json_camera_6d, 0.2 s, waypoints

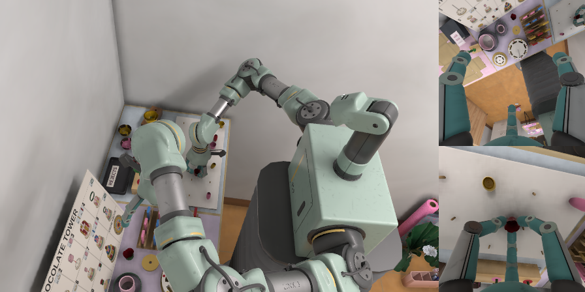R -89 99 1510, -11 61 78, -42 68 -60, 22, tips 0 -19 147, 16 10 147, -17 9 146. L -133 142 857, -11 62 78, 4 -78 62, 142, tips 0 82 147, 71 -41 147, -71 -41 147. Base. Camera 1291, 11 -61 -78
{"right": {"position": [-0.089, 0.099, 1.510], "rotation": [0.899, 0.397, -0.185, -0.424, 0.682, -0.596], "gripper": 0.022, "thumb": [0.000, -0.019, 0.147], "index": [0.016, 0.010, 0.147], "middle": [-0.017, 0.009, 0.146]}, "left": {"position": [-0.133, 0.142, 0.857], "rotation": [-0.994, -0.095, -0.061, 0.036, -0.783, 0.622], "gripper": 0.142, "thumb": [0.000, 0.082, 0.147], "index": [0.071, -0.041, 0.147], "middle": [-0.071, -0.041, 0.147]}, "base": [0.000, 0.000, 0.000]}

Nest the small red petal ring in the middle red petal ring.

{"right": {"position": [-0.088, 0.099, 1.510], "rotation": [0.899, 0.397, -0.185, -0.424, 0.682, -0.596], "gripper": 0.008, "thumb": [0.000, -0.015, 0.145], "index": [0.012, 0.007, 0.145], "middle": [-0.012, 0.007, 0.144]}, "left": {"position": [-0.133, 0.141, 0.857], "rotation": [-0.994, -0.095, -0.062, 0.037, -0.783, 0.621], "gripper": 0.142, "thumb": [0.000, 0.082, 0.147], "index": [0.071, -0.041, 0.147], "middle": [-0.071, -0.041, 0.147]}, "base": [0.000, 0.000, 0.000]}
